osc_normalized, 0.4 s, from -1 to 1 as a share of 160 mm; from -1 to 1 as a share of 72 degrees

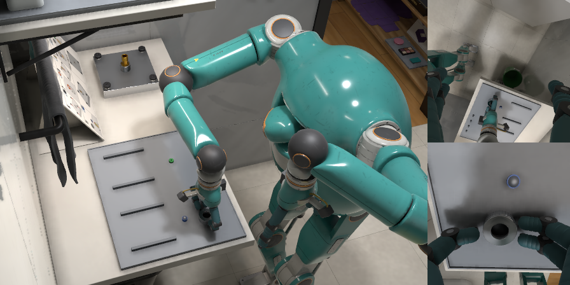R 389 49 22, 0 0 -100, -1 -100 0, 44, tips 0 -31 130, 12 30 131, -12 30 130. L 339 320 319, -1 0 -100, 96 26 -1, 126, tips 0 75 145, 12 -74 147, -12 -74 147. Base. Camera 849 885 1350, -33 -59 -74, -90 42 6

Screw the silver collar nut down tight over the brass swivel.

[-0.004, 0.003, -0.059, 0.000, 0.000, 0.000, 0.30, 0.000, 0.000, 0.000, 0.000, 0.000, 0.000, 0.000, 0.000, 0.000, 0.000, 0.000, 0.000, 0.000, 0.000, 0.000, -1.00, 0.000, 0.000, 0.000, 0.000, 0.000, 0.000, 0.000, 0.000, 0.000, 0.000, 0.000, 0.000]
